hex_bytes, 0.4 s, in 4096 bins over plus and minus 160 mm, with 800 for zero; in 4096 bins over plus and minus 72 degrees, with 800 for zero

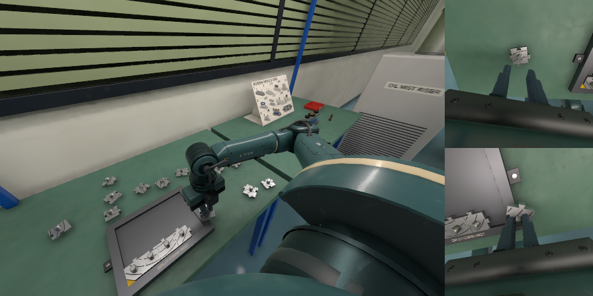R -49 431 261, 0 100 1, 78 0 62, 13. L -429 386 30, 1 100 0, 86 0 51, 28. Base. Camera 495, 0 59 81, 100 0 0

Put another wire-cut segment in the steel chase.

8015E081A7FC7FD577FF1800800800800800800BD1800800800
